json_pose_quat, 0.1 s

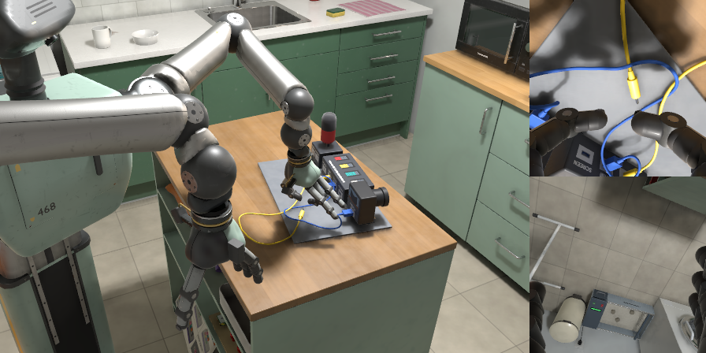R 484 36 281, 0 0 -100, 0 100 0, 126, tips 0 -75 145, 23 74 147, 0 74 147, -23 74 147. L 268 570 73, 1 21 -98, -99 -12 -4, 18, tips 0 20 128, 23 -102 130, 0 -16 130, -23 -101 131. Base. Camera 946 -376 900, -55 63 -54, 76 65 0
{"right": {"position": [0.484, 0.036, 0.281], "rotation": [0.001, 0.000, -1.000, 0.001], "gripper": 0.126, "thumb": [0.000, -0.075, 0.145], "index": [0.023, 0.074, 0.147], "middle": [0.000, 0.074, 0.147], "ring": [-0.023, 0.074, 0.147]}, "left": {"position": [0.268, 0.570, 0.073], "rotation": [0.082, -0.747, 0.657, 0.064], "gripper": 0.018, "thumb": [0.000, 0.020, 0.128], "index": [0.023, -0.102, 0.130], "middle": [0.000, -0.016, 0.130], "ring": [-0.023, -0.101, 0.131]}, "base": [0.000, 0.000, 0.000]}

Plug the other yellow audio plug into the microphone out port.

{"right": {"rotation": [0.000, 0.000, -1.000, 0.000]}, "left": {"position": [0.255, 0.569, 0.046], "rotation": [0.082, -0.767, 0.633, 0.067], "gripper": 0.020, "index": [0.023, -0.103, 0.129], "middle": [0.000, -0.018, 0.131], "ring": [-0.023, -0.103, 0.129]}}
